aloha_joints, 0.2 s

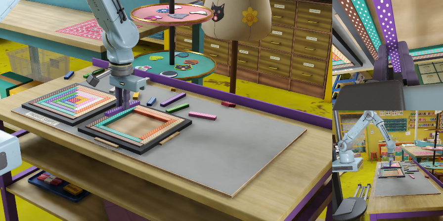R joints 20 43 5 111 -18 34 -16, 512 -131 791, -6 0 -100, -1 -100 0, 15. Torso joints 475. Base. Camera -442 -1024 1352, 72 55 -41, 61 -80 -1
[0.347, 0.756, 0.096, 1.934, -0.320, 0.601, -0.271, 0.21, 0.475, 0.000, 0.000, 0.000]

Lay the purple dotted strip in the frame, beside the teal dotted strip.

[0.351, 0.755, 0.098, 1.934, -0.320, 0.602, -0.275, 0.00, 0.475, 0.001, 0.015, 0.000]
